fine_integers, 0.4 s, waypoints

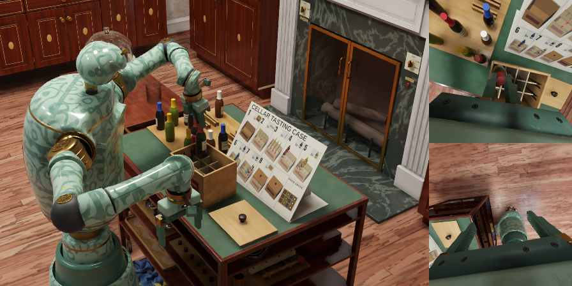R 420 -382 1040, 0 0 -100, -72 -70 0, 110. L 398 275 1019, 17 18 -97, 71 -71 -1, 18. Base. Camera 635 -1608 2072, -8 85 -51, 100 10 0
41989,-38223,103966,-28907,12236,76,11000,39775,27508,101909,-27875,-11555,-3447,1809,0,0,0

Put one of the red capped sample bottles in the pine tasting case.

41985,-38238,103958,-28907,12237,80,11000,39770,27488,97646,-27889,-11550,-3437,0,2,-2,0
